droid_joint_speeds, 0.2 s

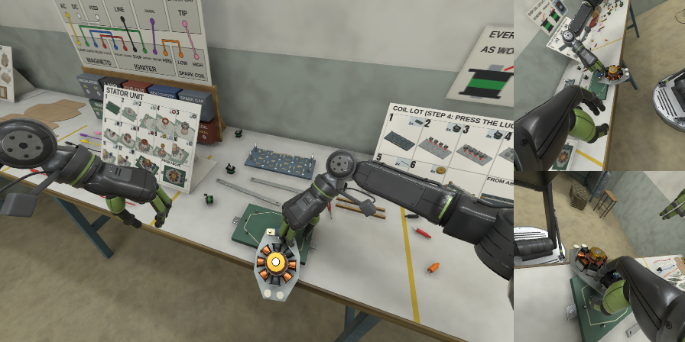R joints 74 30 -85 80 113 -74 -79, 452 -65 855, 1 1 -100, -52 85 1, 32, tips 15 24 124, 24 69 125, 6 73 126, -10 40 68, -21 39 60. L joints 124 81 -118 123 116 -60 -33, 360 254 1005, -1 1 -100, -36 93 1, 24, tips 15 -27 124, 24 -66 125, 6 -66 126, -10 -41 66, -21 -39 60. Torso joints 404. Base. Head 6 41. Camera 106 10 1381, 75 7 -66, 10 -100 0

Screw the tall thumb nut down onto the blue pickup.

[0.01, 0.00, 0.00, 0.00, 0.00, 0.01, 0.04, 0.69, 0.000, 0.000, 0.000, 0.001, -0.005, 0.000, 0.000, -0.005, -0.005, 0.000, 0.000, 0.000, 0.000, 0.000, 0.000, 0.00, 0.00, 0.00, 0.00, 0.00, 0.00, 0.00, 0.75, 0.000, 0.000, 0.000, 0.000, 0.000, 0.000, 0.000, 0.000, 0.000, 0.000, 0.000, 0.000, 0.000, 0.000, 0.000, 0.000, 0.000, 0.000, 0.00, 0.00, 0.00]
